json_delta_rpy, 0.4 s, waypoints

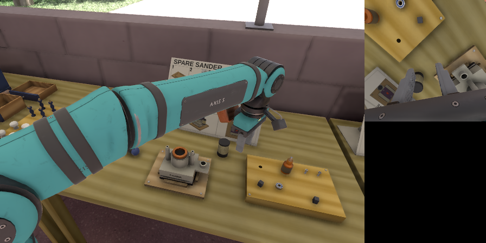R 654 -299 989, 1 0 -100, -94 35 0, 38. Camera 138 -316 1434, 73 32 -60, 41 -91 1

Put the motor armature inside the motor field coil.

{"arm": {"position": {"x": 57.7, "y": -150.5, "z": -15.4}, "rotation": {"roll": -0.4, "pitch": 0.1, "yaw": 0.0}, "grip": 0.36}}
